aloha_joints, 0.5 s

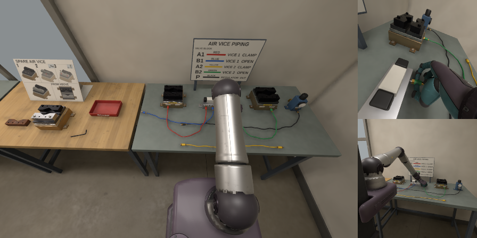R joints 0 73 -17 68 137 -31 -46, 686 -216 16, 32 -3 -95, -8 -100 0, 2, tips 18 34 106, 23 56 109, 7 45 63, -10 43 55, -22 41 50. Torso joints 806. Base. Head 2 54. Camera 16 155 822, 59 2 -81, 3 -100 0
[-0.001, 1.271, -0.305, 1.182, 2.383, -0.544, -0.797, 0.02, 0.018, 0.034, 0.106, 0.023, 0.056, 0.109, 0.007, 0.045, 0.063, -0.010, 0.043, 0.055, -0.022, 0.041, 0.050, 0.806, 0.000, 0.000, 0.000, 0.035, 0.943]

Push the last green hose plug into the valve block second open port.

[-0.001, 1.274, -0.300, 1.170, 2.386, -0.553, -0.801, 0.00, 0.022, 0.056, 0.093, 0.024, 0.036, 0.094, 0.007, 0.045, 0.063, -0.010, 0.043, 0.056, -0.021, 0.041, 0.051, 0.806, 0.000, 0.000, 0.001, 0.034, 0.943]
